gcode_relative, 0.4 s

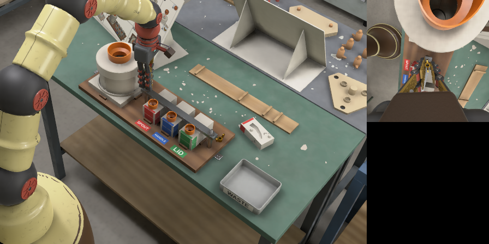R 621 232 104, 0 -1 -100, 92 40 0, 14. Camera -153 -745 1316, 46 47 -75, 76 -65 6

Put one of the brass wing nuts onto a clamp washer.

G91 G1 X-0.3 Y0.0 Z-6.2 A0.0 B0.0 C0.0 S7.5
